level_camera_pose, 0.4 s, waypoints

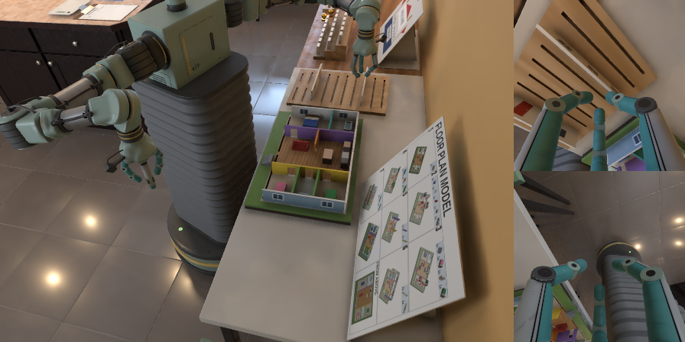R -352 718 723, 0 100 0, -46 0 89, 44, tips 0 -30 147, 26 15 147, -26 15 147. L 361 806 1343, 3 100 -2, 84 -3 -55, 22, tips 0 19 147, 17 -10 147, -16 -9 146. Base. Camera 928, -5 70 71, 100 8 0
R412679431500600500454500589044t500500500i500500500m500500500 L590702586503600498584497445022t500500500i500500500m500500500 B500500500

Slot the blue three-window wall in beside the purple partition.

L596709595504600499595496471022
